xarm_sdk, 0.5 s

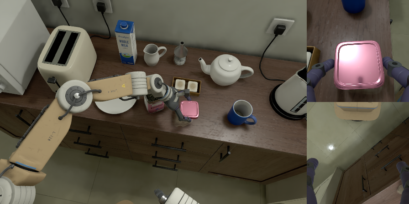R 346 16 248, 0 0 -100, 0 100 0, 126, tips 0 -74 146, 0 74 147. L 649 295 78, 51 -40 -76, -62 -78 -1, 76, tips 0 48 146, 0 -45 146. Camera 301 32 952, 25 38 -89, 82 -57 -1
right.set_servo_cartesian([346.1, 15.8, 248.2, -179.9, -0.1, -180.0])
right.set_gripper_position(850)
right.move_thumb(0.0, -74.4, 146.1)
right.move_index(0.0, 73.6, 146.7)
left.set_servo_cartesian([648.7, 294.8, 78.4, -179.4, -40.3, -39.0])
left.set_gripper_position(514)
left.move_thumb(0.0, 47.6, 145.9)
left.move_index(0.0, -45.2, 146.4)

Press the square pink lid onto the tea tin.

right.set_servo_cartesian([346.3, 15.8, 248.2, -179.9, -0.1, -180.0])
left.set_servo_cartesian([612.4, 355.6, 146.8, -179.9, -39.9, -23.1])
left.set_gripper_position(417)
left.move_thumb(0.0, 35.5, 145.1)
left.move_index(0.0, -27.1, 144.5)
